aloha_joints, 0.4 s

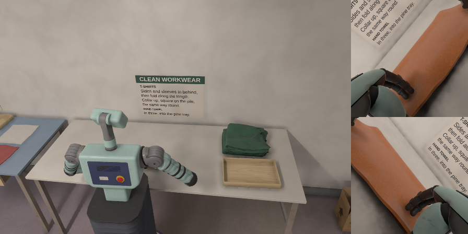R joints 12 43 -49 126 17 -77 78, 365 -147 17, 16 3 -99, 97 21 16, 45, tips 13 11 104, 18 68 105, 3 68 105. L joints 24 36 -64 123 18 -94 98, 357 84 17, 15 -2 -99, -98 14 -16, 45, tips 13 -11 104, 18 -68 105, 3 -68 105. Torso joints 292. Base. Camera -1114 -545 1449, 83 12 -55, 11 -99 -6
[0.412, 0.631, -1.110, 2.149, 0.312, -1.643, 1.709, 0.55, 0.013, -0.011, 0.104, 0.018, -0.068, 0.105, 0.003, -0.068, 0.105, 0.203, 0.758, -0.848, 2.195, 0.301, -1.339, 1.361, 0.55, 0.013, 0.011, 0.104, 0.018, 0.068, 0.105, 0.003, 0.068, 0.105, 0.292, 0.000, 0.000, 0.000]

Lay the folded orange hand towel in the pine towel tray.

[0.411, 0.632, -1.115, 2.142, 0.305, -1.633, 1.710, 0.29, 0.013, -0.017, 0.104, 0.018, -0.061, 0.106, 0.003, -0.061, 0.105, 0.204, 0.757, -0.849, 2.189, 0.301, -1.336, 1.360, 0.25, 0.013, 0.018, 0.104, 0.018, 0.061, 0.105, 0.004, 0.061, 0.105, 0.292, 0.000, 0.000, 0.000]
